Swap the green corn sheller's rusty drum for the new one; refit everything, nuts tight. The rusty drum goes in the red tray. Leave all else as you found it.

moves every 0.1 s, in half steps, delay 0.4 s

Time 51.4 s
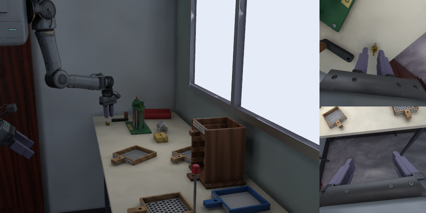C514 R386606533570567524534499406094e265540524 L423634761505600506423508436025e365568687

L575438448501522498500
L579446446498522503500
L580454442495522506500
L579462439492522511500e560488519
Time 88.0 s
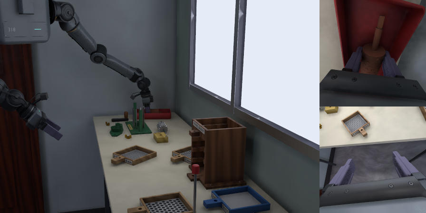C514 R398606580570567524533499406094e277540571 L480647813513598517497483598050e408543775

hold
hold
hold
hold
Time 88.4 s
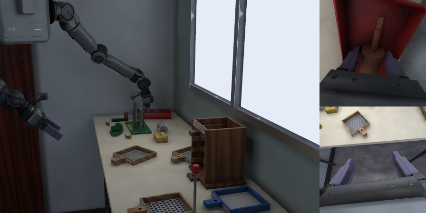C514 R398606580570567524534499406094e277540571 L480648813513598518497483598063e407543775

L500500497
hold
hold
hold
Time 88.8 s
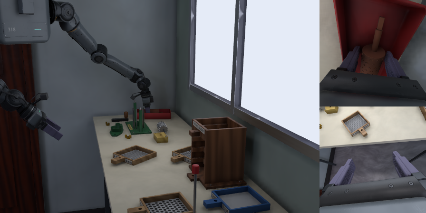C514 R398606580570567524534499406094e277540571 L480648813513598518497483598063e407543775

L500484500
L500464500
L500448500500498500500
L501440498500494497500
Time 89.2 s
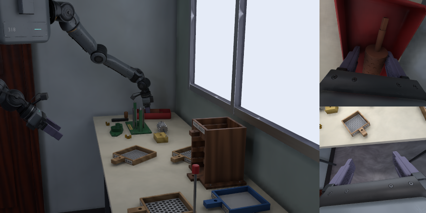C514 R398606580570567524534499406094e277540571 L480647813513598518497482598063e407543775

L501446498499482494500
L501456498501472491500
L506462495501466488500
L509464491499464487500
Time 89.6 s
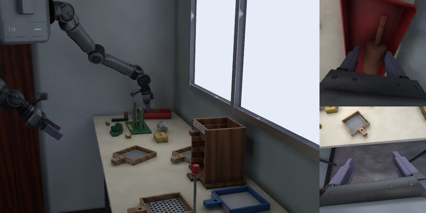C514 R398606580570567524534499406094e277540571 L480639812513597518495482598063e400544779

L511466488498464489500
L512468484498464489500
L515472479497464490500
L515478476496464492500
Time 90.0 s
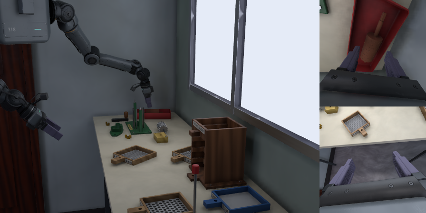C514 R398606580570567524534499406094e277540571 L481629812516596522473483595063e393548778

L517478477496462492500
L514478481498462493500
L511478481499462494500
L509478484500462497500
